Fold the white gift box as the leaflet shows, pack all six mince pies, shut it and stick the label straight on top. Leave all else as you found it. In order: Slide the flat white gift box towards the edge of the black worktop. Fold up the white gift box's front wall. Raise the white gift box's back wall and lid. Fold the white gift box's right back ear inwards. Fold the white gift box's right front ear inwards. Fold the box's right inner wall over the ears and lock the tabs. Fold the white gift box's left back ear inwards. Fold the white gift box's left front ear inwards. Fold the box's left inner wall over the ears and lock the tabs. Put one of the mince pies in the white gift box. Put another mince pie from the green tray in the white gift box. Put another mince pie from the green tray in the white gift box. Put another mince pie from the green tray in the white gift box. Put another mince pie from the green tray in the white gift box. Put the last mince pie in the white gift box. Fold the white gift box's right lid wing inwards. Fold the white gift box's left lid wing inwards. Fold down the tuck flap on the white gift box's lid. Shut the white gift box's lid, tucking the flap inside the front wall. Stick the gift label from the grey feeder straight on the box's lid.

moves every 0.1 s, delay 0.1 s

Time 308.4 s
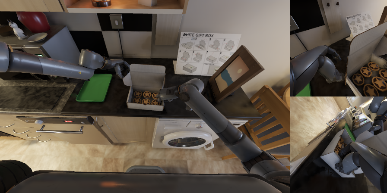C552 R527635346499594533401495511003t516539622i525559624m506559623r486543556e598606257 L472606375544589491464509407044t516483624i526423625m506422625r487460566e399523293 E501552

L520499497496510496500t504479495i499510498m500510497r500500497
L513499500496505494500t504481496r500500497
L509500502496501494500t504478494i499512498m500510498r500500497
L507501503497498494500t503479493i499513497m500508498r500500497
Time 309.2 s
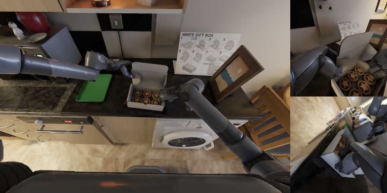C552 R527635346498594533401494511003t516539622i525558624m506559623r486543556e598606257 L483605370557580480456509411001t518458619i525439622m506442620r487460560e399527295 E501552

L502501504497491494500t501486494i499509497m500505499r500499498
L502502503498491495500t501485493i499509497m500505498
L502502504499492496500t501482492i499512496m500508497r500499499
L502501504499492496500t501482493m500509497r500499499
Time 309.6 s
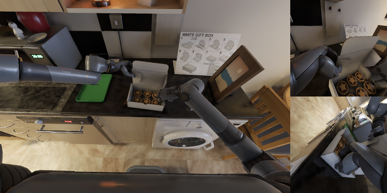C552 R527635346499594533401495511003t516539622i525558623m506559623r486543556e598606257 L484604371566574486470509405000t517458620i525441622m506443621r487459558e395534293 E501552

L502501504499492496500i499512496r500499499
L501502503499492496500i499512496m500510496
L501502503499495498500t502481492i499513496m500511496
L501502503499498499500
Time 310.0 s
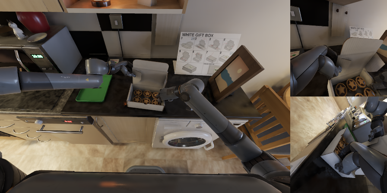C552 R527635346499594533401495511003t516539622i525558623m506559623r486543556e598606257 L484604372571570493482509402000t516458620i525442623m506443621r486458557e390543289 E501552

Lt503479491i499513495m500512494
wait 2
Lt502484493i499510496m500509495
Lt501494498i500503499m500503499
Lt500501500i500499500m500499500
Lt500501500i500499500m500499500
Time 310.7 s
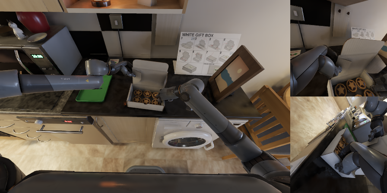C552 R527635346499594533401495511003t516539622i525558623m506558623r486543556e598606257 L484604372572570494483509402000t515459621i524442624m506443622r486457556e389544288 E501552

Lt500502500i500498500m500499500
Lm500499500
hold
Lt501498499
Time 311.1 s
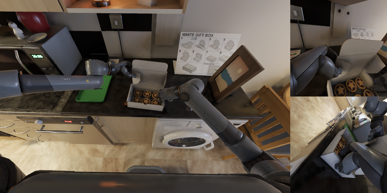C552 R527635346499594533401495511003t516539622i525558624m506559623r486543556e598606257 L484604372572570494483509402007t514463622i525439624m506441623r486457556e389544288 E501552

Lt501500499i500498499m500498499
L501502502500502501500t502507501i501493500m500493501r500501504
L502502502500505502500t503511501i501492500m500490501r500501505
L502502502501508504500t504511502i501492501m500492502r500501505
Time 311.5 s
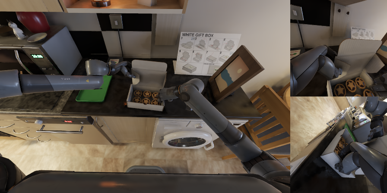C552 R527635346499594533401495511003t516539622i525558624m506559623r486543556e598606257 L484604372572570494483509402010t514465621i525438624m506439622r486458557e390543289 E501552

L501502502501511506500t503510501i500496501m500496501r500501505
L500501501501511507500t502513501i501494501m500494501r500501505
L498501501502510507500t501511500i500496500m500496500
L496502500502508508500t501508500m500497500r500500502
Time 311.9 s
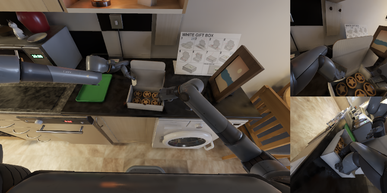C552 R526635346499594533401494511003t516539622i525558624m506559623r486543556e598606257 L484604371564575485467509406036t518481623i526428625m506429624r487460564e396532294 E501552

L494502500503506508500t500505500i500498500m500498500
L492502500503505509500t499498500i500499500
L488501500502504511500t498495500
L479498502501501514500t499494500i500502500m500501500
